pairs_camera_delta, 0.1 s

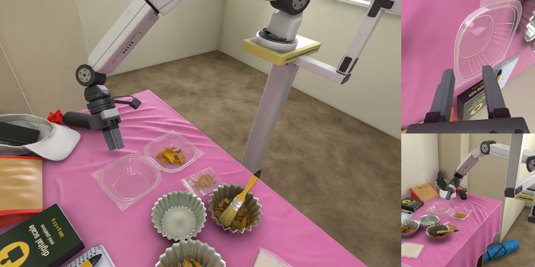R -229 31 618, 28 95 12, 75 -14 -65, 32. Camera 523, 10 -76 -65

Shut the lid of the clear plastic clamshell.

position x=-17 y=+15 z=+4 rotation rx=-6.2 ry=+9.4 rz=+0.5
